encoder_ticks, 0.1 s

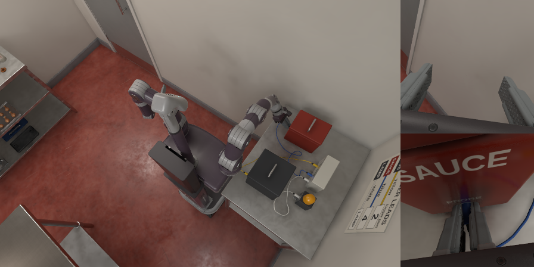R joints -2 28 61 47 129 -58 123, 511 -317 51, 2 -66 -76, -100 -4 1, 12. L joints 102 0 54 124 -71 -75 -161, 205 489 178, 83 50 -26, 56 -78 28, 94. Torso joints 697. Base. Camera -250 -379 1451, 26 32 -91, 60 -79 -10
2023,2363,2742,2581,3519,1390,3452,12,3210,2043,2663,3462,1237,1199,215,94,697,0,0,2048

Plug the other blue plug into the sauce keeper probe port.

2025,2362,2743,2582,3518,1391,3450,23,3210,2043,2663,3462,1237,1199,215,94,697,0,0,2048
